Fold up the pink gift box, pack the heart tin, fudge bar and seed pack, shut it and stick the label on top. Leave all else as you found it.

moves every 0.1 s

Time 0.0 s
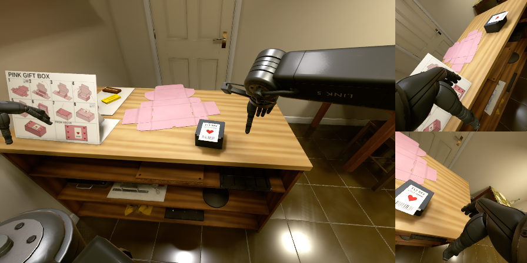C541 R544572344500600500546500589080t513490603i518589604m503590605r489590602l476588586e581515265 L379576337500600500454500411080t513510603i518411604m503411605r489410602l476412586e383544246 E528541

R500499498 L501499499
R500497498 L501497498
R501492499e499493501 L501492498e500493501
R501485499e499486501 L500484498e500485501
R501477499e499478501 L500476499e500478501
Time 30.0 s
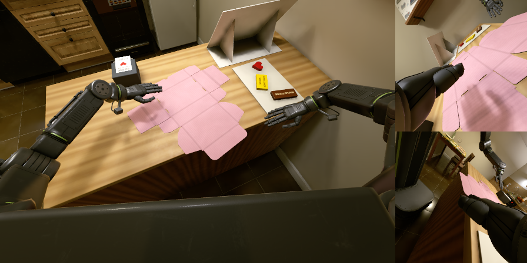C562 R597649338489599497402489485038t544574563i524623578m508627588r486622582l468603572e612565287 L447640361518597514423523441038t545426562i523380582m504371586r485378582l467396571e402593271 E496561

R498490493499498510500e498505501
R498494496500499506500e498504502
R499497498e497502503
Rm500500499
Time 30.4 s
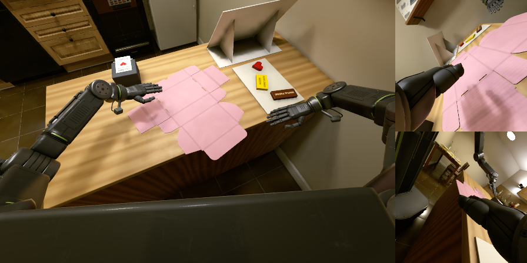C562 R596647336480598497404479484038t544574563i523621581m504629586r486622582l468603572e612566287 L447640361518597514423523441038t544426562i523380582m504371586r485378582l467396571e402593271 E496561

hold
Rt500500499m500502498
Rm500503496
hold
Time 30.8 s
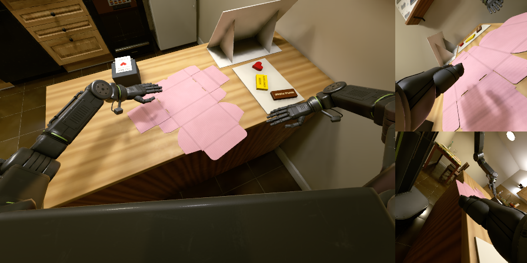C562 R596647336480598497404479484038t544574562i523621581m504629586r486622582l468603572e612566287 L447640360518597514423523441038t544426562i523380582m504371586r485378582l467396571e402593271 E496561

hold
R498499499t501500500
R497499499
hold
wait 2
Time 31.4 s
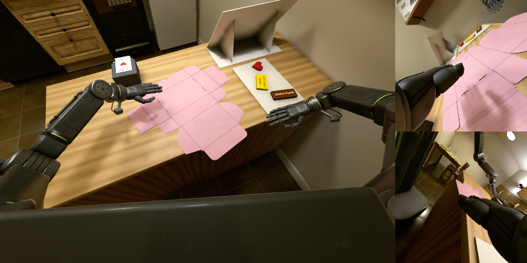C562 R596647337480598497404479484038t545574562i523621581m504629586r486622582l468603572e612566287 L447640361518597514423523441038t544426562i523380582m504371586r485378582l467396571e402593271 E496561

hold
R492515483500498500500 L505521503
R485532468500497500500t500500501e508516483 L510541508500499500500
R480544457500496500500e509525477 L515546510
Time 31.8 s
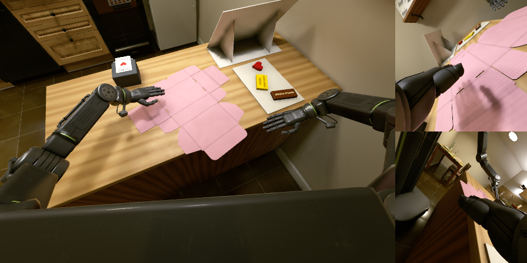C562 R593654330480598496404480482038t545574563i523621581m504629586r486622582l468603572e613568285 L449648362518597514423523440038t544426562i523380582m504371586r485378582l467396571e406596273 E496561

R480545457500496500500t499500500e506528476 L515535510
R477543459500497500500e502526480 L515526509
R471540462500497500500e500526482 L513522509
R458529474500500501500e497521488 L509519506
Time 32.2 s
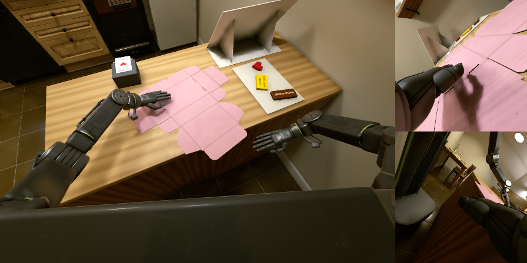C562 R584669316480598495405480478038t544574562i523621581m504629586r486622582l468603572e614577277 L454658366518597514423523440038t544426562i523380582m504371586r485378582l467396571e415599278 E496561

R445519486501503501500 L504516503
R436511495501505500500t501500500 L500515500
R436508497501505500500t502500501 L499514499
R455504498t501500500 Lm500499498
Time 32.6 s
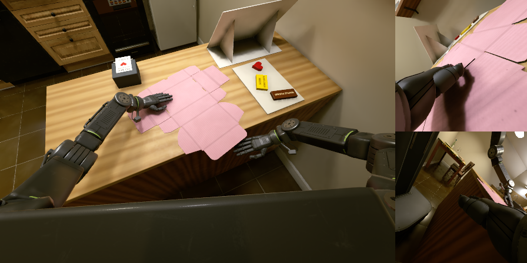C562 R563674315480598496404480482038t545574563i523621581m504629586r486622582l468603572e613582276 L455663367519597515423524440040t545426562i523378580m504368582r485377580l467396571e420600280 E496561

R477501499 Lm499499497
L500505499i500501501r500501501
Rt499500500 Lm499505505r499501501
Lm499509511r499502502
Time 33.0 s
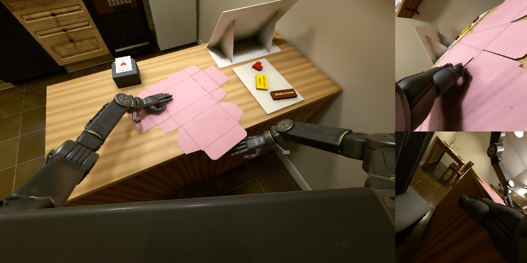C562 R560674315480598497404479483038t544574563i523621581m504629586r486622582l468603572e611583277 L455664367519597515423525440041t544426562i523377578m504368580r485375578l467396571e420601280 E496561

Lt504500499i499504505m499506509r499504505
Li499506507m499505507r499506507
R500500500 Lt501500500i500508508m500506508r500508509
Lt497501501i500509509m500510511r500508509
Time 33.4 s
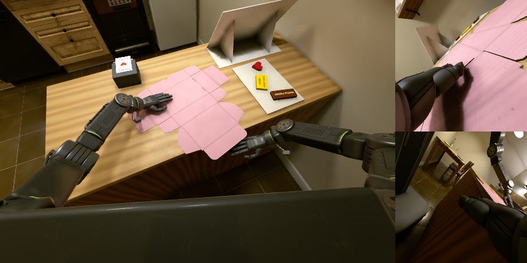C562 R560675315479598497404479483038t544574563i523621581m504629586r486622582l468603572e611583277 L455663368520597516424525441039t547426562i522379580m503369583r485378581l467396571e420601280 E496561

R500500501 Li500510510m501512513r501509508
Lr501507507
Li501508508r501506505
Li501506507m501507507r501504504
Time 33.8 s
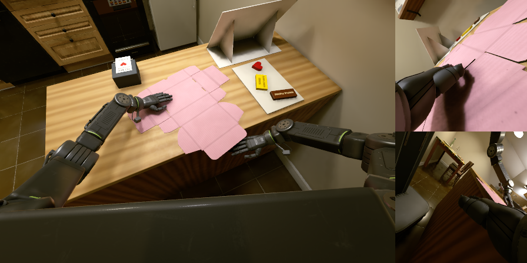C562 R560675315479598497404479483038t544574563i523621581m504629586r486622582l468603572e611583277 L455663368520597517424526441038t544427563i523381583m504371586r485380583l467396571e420601280 E496561

Rt501500500 Li500505505m501504504r501502503
R496496501 Li500504504m501502502r501501502
R491490503 Li499503503m500503502r501501502
R491477505e506486505 Li499504503
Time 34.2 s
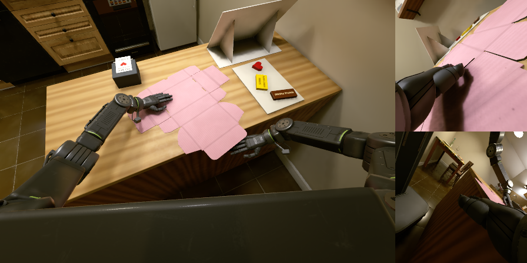C562 R558673316480598497404479483038t545574563i523621581m504629585r486622582l468603572e611583278 L455663367520597516424526440040t544427563i523379580m504369583r486377581l467396571e420601280 E496561

R497463506t499500500e513476501 Li499504504m499506506r500503503
R501452508499501501500e516473497 Li499505505m499508510r499499499
R500448510499504504500e516474493 Li498506506m499507509r498496493
R494448513499506506500e513478494 Li498506507
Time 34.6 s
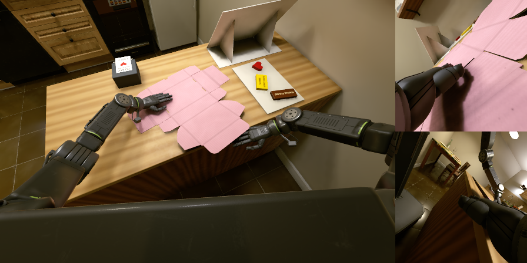C562 R558657319477597497404477486038t544574563i523621581m504630585r486622582l468603572e616574277 L455663367520597516424525441040t544427563i522379580m503369583r484376579l467396571e420601280 E496561

R488449516499507507500t501500500e509482497 Lt501500501i499507508m499511512r498496493
R482453520499508507500l499500500e504487502 Lt501500500i500505507m500513513r500499498
R478459526499508506500l497500500 Lt500499500i501507508m501513513r501501501
R474466532499509505500l496499500 Lm501511512
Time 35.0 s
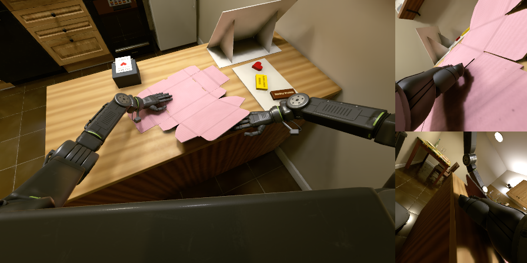C562 R552641327470595499405470495038t545574563i523621581m504630585r486622582l467603572e619568277 L455663368520597516424526441039t545426563i522379582m503370585r485377580l467396571e420601280 E496561

R471472536500509504500t499500500l496500499 Li501505505m502511511r501500500
R468479539500509503500l496502496 Lt499500500i502502502m502509510r500498498
R466484540500509502500l498503495 Li502500499m502504505r500495493
R464491540500509500500t501500500l500503495e475503531 Lt500501500i501499498m501502502
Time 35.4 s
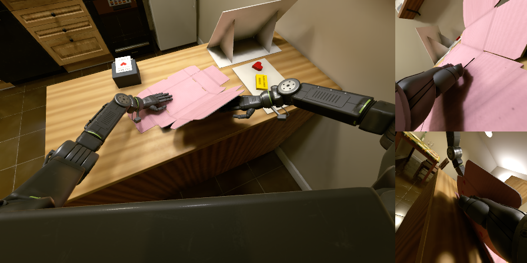C562 R541633340467594501406467506038t544574563i523621581m504630585r486622582l464604570e614569283 L455663368520597516424526440040t544426563i524378580m504369583r485374577l467396571e420601280 E496561

R461498538500508498500t501500500l502503497e471502532 Lm500499499r500501501
R460506536500508496500l504502499e467504533 Li499503503m500497496r500504505
R460514534500508495500t499500500l505498504e463507531 Lt501500499i498506507m499496494r500505506
R460520529500509493500l503497505e461505530 Lt504499498i497508509r500505505
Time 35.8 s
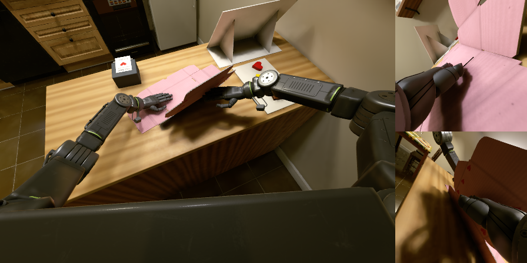C562 R527636353471596503406471515038t544574563i523621581m504630585r487621583l470604571e603570295 L455663367519597515424525440043t544426562i522377578m504365577r484376578l467396571e420601280 E496561

R459524522499512489500r499500499l500495506 Lt506499499m499501501r501507508
R460521518498513485500r496501498l498499501 Lt503499499i500507508m500505506r502510511
R463514517496513483500t501500500r493503496l498501499 Lt499500501i501506508m500506508r503508510
R468505519496510481500t502500500r491504495l499502497 Lt497501502i503506507r504509510
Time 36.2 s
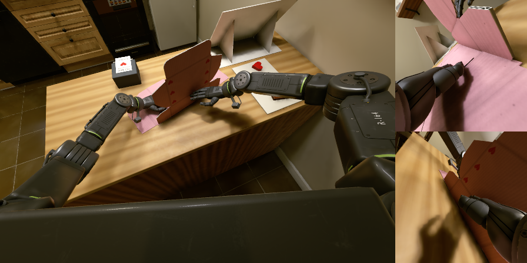C562 R514643360488599502405488530038t544574563i523621581m504630585r485622581l468603572e588568306 L455663368519597516424525440040t547426562i522378580m503368582r484377581l467396571e420601280 E496561

R473499522495507479500t501500500r491503496 Lt496501501i503507508m501506507r504510511
R479497521494504479500l499501498e440474523 Li504506506m501508509r504508508
R485497518495502482500t499500500r499499502l499503496 Li504499499m501507509r503504504
R491497512496501487500r503497504 Li504496494m500506508r502497496
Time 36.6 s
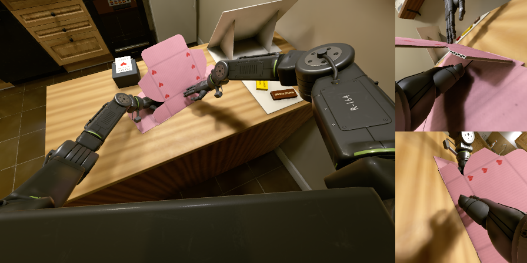C562 R508643366510599496407511534038t544574563i523621581m504630585r482623581l468603572e569559314 L455663368520597516424526440039t544426562i524379581m505370584r486379583l467396571e421601280 E496561

Rr507496505 Li502496494m499507509r501495494
Rr508497503 Li500496493m498507508r500495493
Rt501500500m498504493r508498501 Lt501500501i497496493m497505506r498496493
R501501499500500499500m497505493r503500499l500501499 Li495496493m497505506r498498497
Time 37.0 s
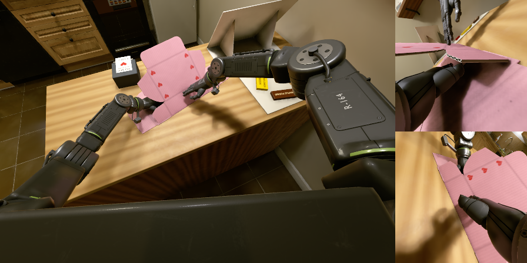C562 R508642367514599495407515534039t545574563i523621581m505630584r491619584l468604571e565558315 L455664367519597516424525440042t544426562i523376576m503367581r486374577l467396571e420601279 E496561

Rt500499500m496505493r497502498 Li497497496m498504505r499501501
Rt499500500m495505493r495502498 Lt502500497i500501501m500504505r500502503
R505501497502500504500m495504493r496501499 Lt506500498i502503504m501505506r500504505
R513501492504499511500l500499501 Lt507500499i501505506m502507508r500506507
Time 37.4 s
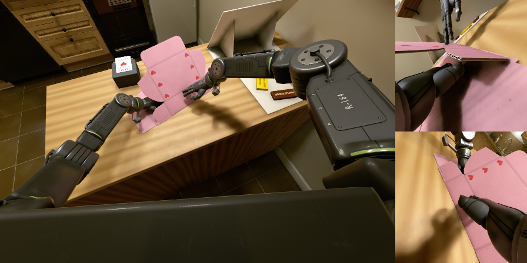C562 R509643367512599496407513534041t544574563i523621581m501635577r486621582l468605570e566558315 L455664367519597515424525440042t547426561i522376577m503367580r485375578l467396571e421601279 E496561

R523505490505497517500m499502496 Lt502500501i501506507m503509511
R532510492506495519500m502500499r499500500l500499501 Lt498500502i501509510m503513514r500508508
R537518496506496519500t501500500m505498502 Lt496500502i501509510m503513514r500510510
R538524498506498517500m505498503 Lt496500501m504514514r500511510
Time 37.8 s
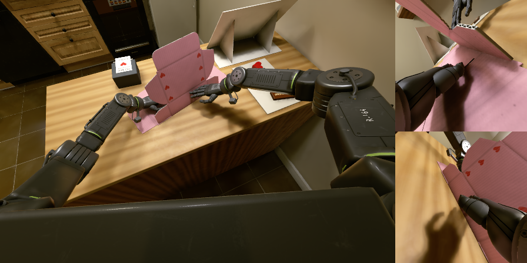C562 R518646365490599503405489529040t544574563i523621581m504633580r486621582l468604571e582567308 L455663368520597516424525440038t547426563i522380582m503370585r485379582l467396571e420601280 E496561

R533529497505505515500t500500499m502498503r498501500 L501499498i501507508m504514513r500510510
R527532494505511513500m499499501 L504492499497499502500r500507508
R522534492505516511500m498499501r497501499 L513487500497502503500i501504505r500505506
R520534490505518510500r499500500 L523487501497506504500i501500499m504508507r500500501
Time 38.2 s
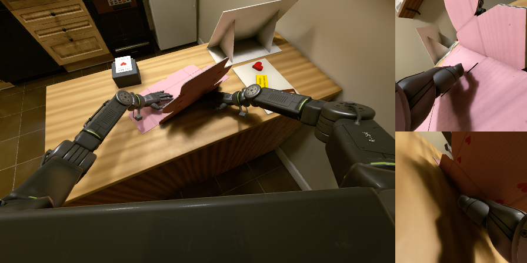C562 R527657363475596511412473539038t544574562i523621581m504629586r483622581l468604571e591582297 L458659368519597515423524440031t544426563i523385588m505379593r485385589l467396571e419600279 E496561

R515526492503515507500r501500500 L535489501497512505500i500495494m503500500r500493493
R510515495502509504500t500500501 L543491500497516505500m501490491
L547493500497518505500i499496496m498488487r500496495
R501501498 L547493500497518505500m497494493
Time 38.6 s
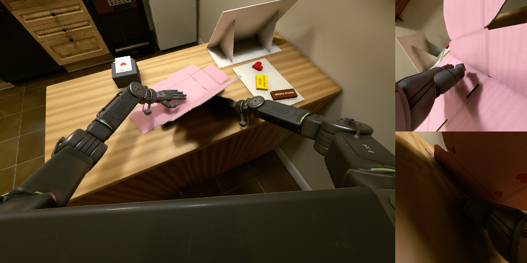C562 R530663362472595516418468548038t544574563i523621581m504628587r485622582l468604571e593589291 L472657368515599508412517455038t544426563i523379582m506371585r485379583l467396571e426598286 E496561

R503499488 L540495491498515504500r500498498
R507499475 L529495479499511502500m499498498r500497496
R511499463 L519497470499507501500m499497496
R511499458 L513497466500506500500e482509485
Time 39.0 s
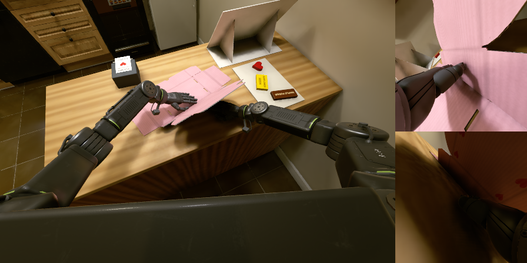C562 R533663353472595517418468548037t544574563i523621581m504628587r485622582l468604571e599589286 L482656361513599505407514467038t544426563i522379581m504371585r485379583l467396571e429598287 E496561

R511499457t501500500 L511498466500506500500i502499498m500499498
R510500457 L509499467500506499500i501500499
R509500457t500500499 L508499468499506499500i500501500
R508501456 L507499468499506499500
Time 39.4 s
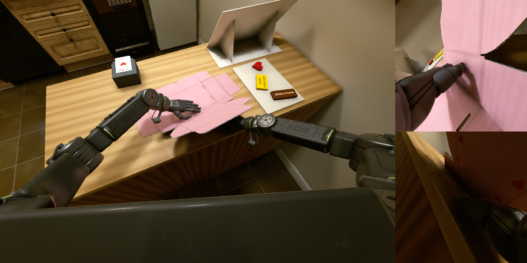C562 R536663338472595517418468548038t544574563i523621581m504628587r485622582l468604571e608587278 L486655350513599504405514474037t544426563i522380581m504372587r485379583l467396571e423600281 E496561

R506501455 L506498468499506500500t500500499m500497496
R505501455 L505498468500506500500t500501500
R503500466 L503499475
R502500481t500500501 L502500485i501501502
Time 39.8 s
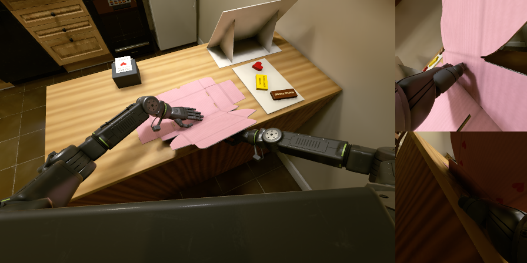C562 R538663325472595517418467548038t544574562i523621581m504628587r485622582l468604571e614585269 L488655341513599503403514479038t544427562i522380581m504371586r485379583l467396571e418602277 E496561

Li501500500
Lt501499499i501500501
hold
R499499499 L499499499t500499500
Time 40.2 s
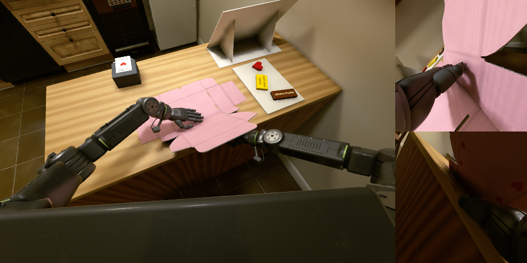C562 R538663324472595516418468548038t544574563i523621581m504629586r485622582l468604571e615585268 L488655340514599503403514479038t545426562i523379581m504371586r485379583l467396571e418602276 E496561

Lt499500501
Li499501501
Rt501500500 L498499499i499501500
Li500499498
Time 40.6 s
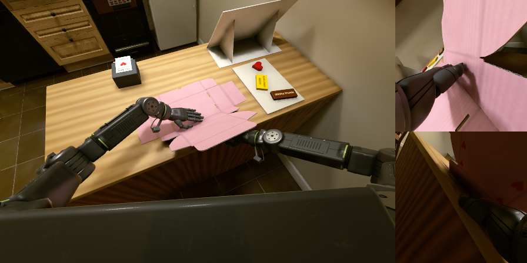C562 R538663324472595516418468548038t545574563i523621581m504629586r485622582l468604571e615585268 L487655340513599503403514479038t544426563i522380582m504371586r485378582l467396571e418602276 E496561

Rt500500499 L498500499
Li501499499
hold
Li500501501
L496499499
Rt500499501 L479499496500499500500
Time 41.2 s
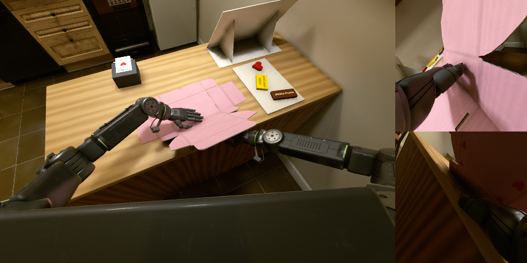C562 R538663324472595516418468548038t544574562i523621581m504629586r485622582l468604571e615585268 L487655340513599503403514479038t544426563i522380581m504371585r485378582l467396571e417602275 E496561

R500499503 L460499491500497500500m500499498
R500494520e495496514 L446499485500495500500
R502489537e491494524 L447500479500494500500
R505489539 L474502468500493500500
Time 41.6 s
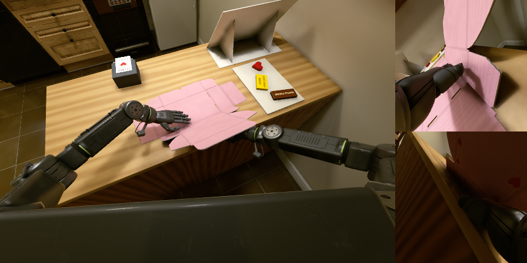C562 R539662330472595516418467548039t544573563i523621581m504629586r485622582l468604571e614584272 L471655336513599504404514475037t544426563i522380581m504372587r485378582l467396571e407601268 E496561

R508493529500499500500 L507504459500493500500
R510497519r500499500 L530503457500493500500m500497496
R510498515501498500500r500501498 L537502463500494500500t501500499
R507499516501498500500t501500500m500502497r500500499 L538501471500494499500t501500500
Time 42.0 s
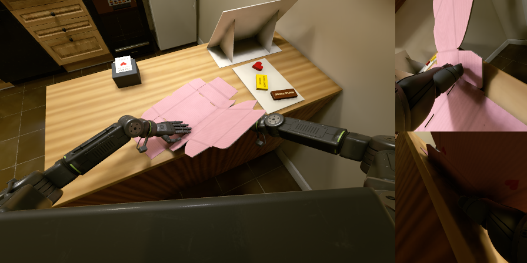C562 R542660339471595516418467546039t544573563i523621581m504629586r485621582l468604571e612584275 L477656322512599505407514466038t544426563i522379581m504371586r485378582l467396571e402602258 E496561

R503500518500497500500m499505493 L537502478499493499500i501502503
R499500521500497500500t499500500r500500501 L536502484499493499500i501504506
R493499522500496500500m499505493 L533502489500493500500i502505506
R486498522501495500500m500505493 L528502494500493500500i502505506
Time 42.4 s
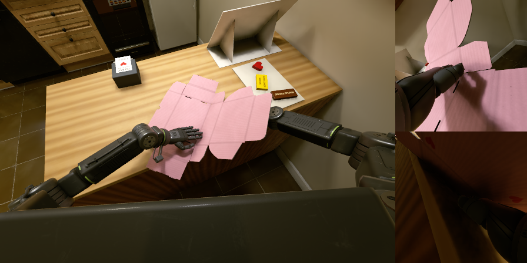C562 R542660346471595514416467543040t544573563i523621581m503631583r485623581l468604571e608586279 L489657316513599506410514458038t545426563i522380583m504371586r485378581l467396571e408608255 E496561

R479498521500494500500m500505493 L522502498500493501500t499500500i502503503
R473499520500493500500m501504492e472504525 L515501502500493501500i501500500m500495493
R468501518500493499500t501500500m501502497e469504526 L510500504501493500500i500495494m499495493
R466501515501492499500m501500500r500500499e468504524 L506500504501493500500i498495494m499495493
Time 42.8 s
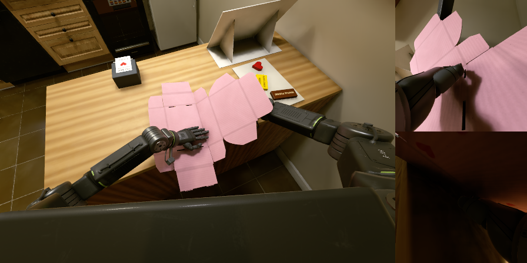C562 R533661354469595511413467536042t544573563i523621581m504635577r485622582l468604571e598588287 L496657317512599507414514450038t544426563i524382585m504368581r485378581l467396571e414612254 E496561

R464501512501491500500m500497504e467505521 L504499504500493500500t501500500i498495494m500499499
R464501508501490500500m500495507r500500499 L503499505500493500500m501503503
R466501505500491500500m500493508r500500501 L502499504500494500500i500498498m501504506
R476500502500494500500m500493508r500500501 L501500503i501500500m501506508
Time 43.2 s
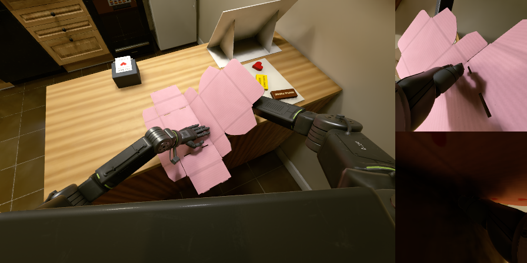C562 R521661357468594508409467526039t544573563i523620582m504630584r485622581l468604571e587590294 L497657318512599508419514443041t545426563i522378579m503367581r485377581l467396571e418614253 E496561

R488499500i499500500m500497503 L500500501500498501500t499501500i500501502m501511512
Ri499500499m500501499 Lm500508509
Ri500501498r500500499 Li500501500
Rt501500500i501502497 Lt501500500m498507507
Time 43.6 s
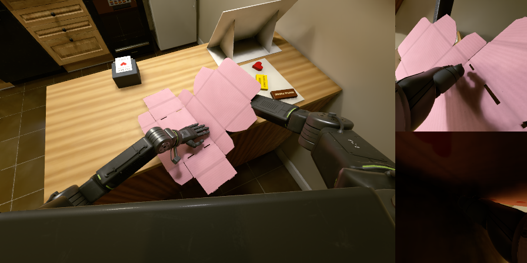C562 R518661358468594508408467523037t544573563i521619582m504628586r485622582l468604571e584590296 L497657319512599509420515442039t544427563i522380582m505370585r485377581l467396571e418615253 E496561

R502499497i502504496r500501498 L497500499i500498497m497507507
R515497485500498499500t499500500i502504496r500503496 L480493499498499503500t500499500m496507507
R530495472500496498500i503504496 L462485500497498504500
R542493462500494498500i501500499 L449478503496497505500t499500500i501497496m498501501
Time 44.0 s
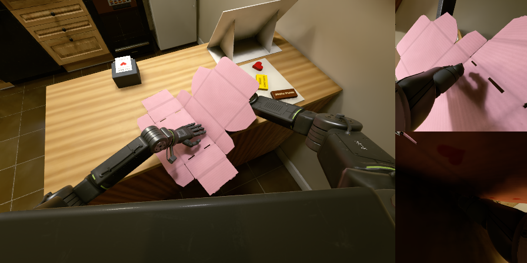C562 R522661353469595507408468522040t544573563i524623578m504628586r485621583l468604571e590589293 L492655319510599507420512441035t544426563i522380583m501377591r485377581l467396571e414612252 E496561

R545493458500494498500i499498502 L447476508496498505500m502496496
R546493457500494498500i499499501e542485474 L453482522496499506500m503495495
R546493458499494498500i499501498e539482473 L459488538496499506500t501500500m502496496
R546493458499494498500t501500500e536480473 L464493549495499506500
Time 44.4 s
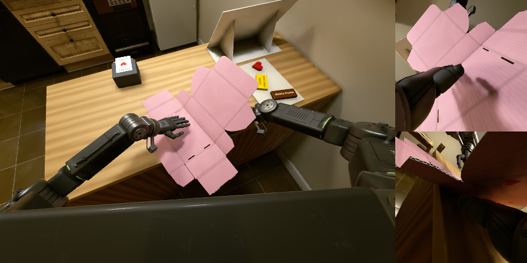C562 R538658340471596506406471515038t544573563i523620583m504628586r485622582l468604571e606584283 L475648326503600503421505439038t544426563i523379581m503372587r485377581l467396571e404605256 E496561

R545493457498495496500 L466493553495500505500
R541491454498498492500 L467493553496500505500i500499498
R538488452497502488500 L467493552497500505500
R535487450496505485500 L466493552497500506500t499500500
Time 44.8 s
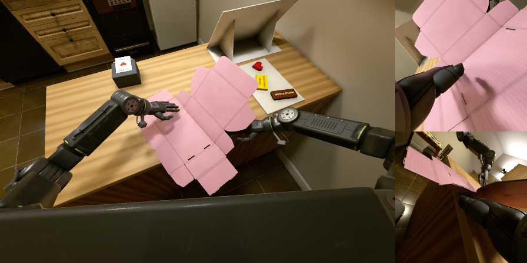C562 R553656324480598503403479513038t544573563i522620582m504628586r485622582l468604571e619574272 L462647344497600497421496439038t545426563i523380582m503372586r485377581l467396571e406600269 E496561

R534487450496506484500 L466493552497500506500i500498497
R534487450496506484500 L466494553497500506500
R531488451497506485500 L468494550497499505500t501500500
R515491454t501500500 L478496534498499504500
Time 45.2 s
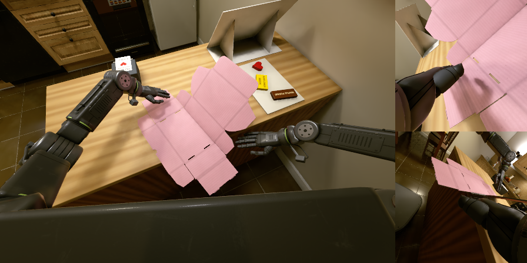C562 R566651306499600500402499521038t545573563i522620582m504628586r485622582l468604571e627561260 L451645363491599492421488439038t544426563i522380582m503372586r485377581l467396571e414593283 E496561

R495495457499502497500 L489497516t500500499
R474500460500500504500t499500500 Lt499500500
R462502464501498507500t499500499
R469502475501498507500
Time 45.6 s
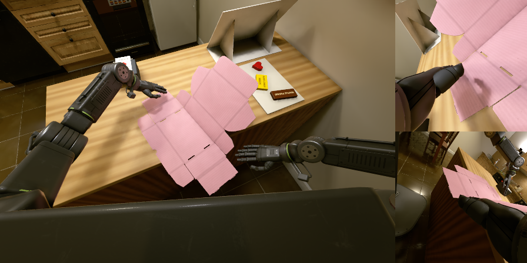C562 R560651293498600500403498522038t544573563i522620582m504628586r485622582l468604571e629559256 L448644368489599491422486439038t544426563i522380582m503372586r485377581l467396571e416590287 E496561

R482501488
R494500496 Lt501500500
Lt502500500
Rt501500501 Lt501500500
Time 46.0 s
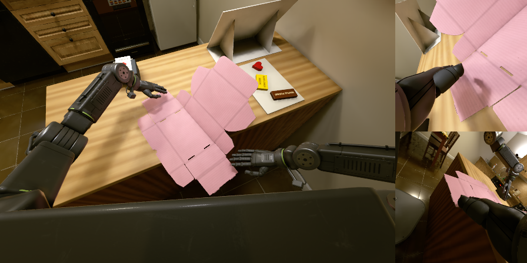C562 R556651290495600501402495521038t544573562i522620582m504628586r485622582l468604571e628561256 L448644367489599491422486439038t545426563i522380582m503372586r485377581l467396571e416590287 E496561

R498499499500501500500t500500501 Lt499500500
R488500497500506499500
R476501496500512499500t499500500
R467501494500517500500
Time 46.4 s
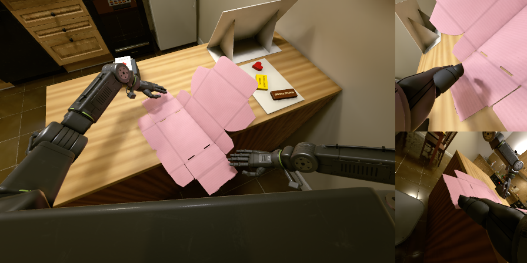C562 R553652289496600501404496527038t544573563i522621582m504628586r485622581l468604571e628562257 L448644367489599491422486439038t544426563i522380582m503372586r485377581l467396571e416590287 E496561

R462500494501520501500
R462499496501521501500 Lt501500500
R463499500502522500500
R465499507501522500500t501500501
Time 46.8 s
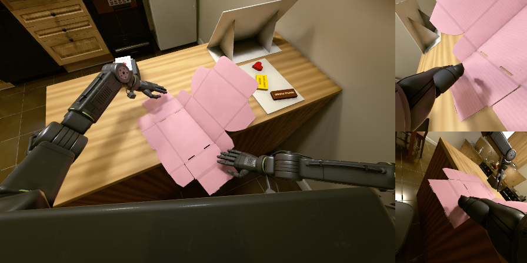C562 R540652288496600502413496549038t544573563i522621582m504628586r485623581l468604571e625574256 L448644367489599491422486439038t544426563i522380582m503372586r485377581l467396571e416590287 E496561

R467500513501522500500t501500500 L501500500
R469500517501521500500t500500499 L513504510
R470500518501521500500 L528508521
R470500519501521500500 L530514522
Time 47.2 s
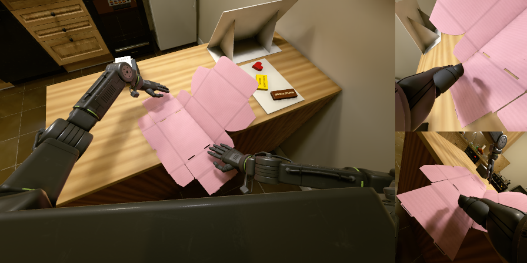C562 R529652293496600503429495570038t544573562i522621581m504628586r485623581l468604571e618588258 L452646371489599491422486439038t544426563i522379582m503372586r485377581l467396571e422590291 E496561

R472501519501521500500 L520519513
R485502518500515500500 L507519504
R502503516 L499516497
R515504517501500500500t501500501 L482509488501501500500
